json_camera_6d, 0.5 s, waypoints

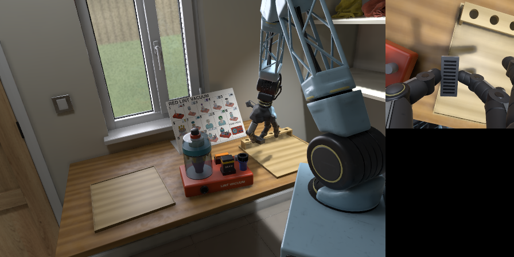R 308 40 1249, -2 81 58, 84 -30 45, 23, tips 0 -25 175, 30 94 176, 0 21 178, -30 95 176. Base. Camera 699, -10 -91 -40
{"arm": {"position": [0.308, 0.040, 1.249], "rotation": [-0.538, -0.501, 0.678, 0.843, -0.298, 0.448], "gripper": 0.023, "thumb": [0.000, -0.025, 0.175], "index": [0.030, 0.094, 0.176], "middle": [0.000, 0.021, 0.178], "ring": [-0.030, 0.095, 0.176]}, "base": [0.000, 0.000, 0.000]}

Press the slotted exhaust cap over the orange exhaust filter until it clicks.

{"arm": {"position": [0.267, 0.043, 1.228], "rotation": [-0.797, -0.376, 0.472, 0.598, -0.380, 0.706], "gripper": 0.008, "thumb": [0.000, -0.006, 0.169], "index": [0.030, 0.094, 0.176], "middle": [0.000, -0.007, 0.165], "ring": [-0.030, 0.095, 0.176]}, "base": [0.000, 0.000, 0.001]}
